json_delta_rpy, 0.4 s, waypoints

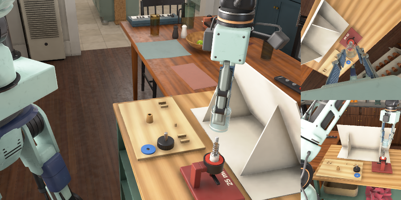R 624 122 226, -1 0 -100, 20 -98 0, 40. Base. Camera 770 -431 566, -43 75 -50, 87 50 1

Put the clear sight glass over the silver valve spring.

{"arm": {"position": {"x": 0.6, "y": 0.6, "z": -30.4}, "rotation": {"roll": 0.0, "pitch": -0.1, "yaw": 0.0}, "grip": 0.25}}
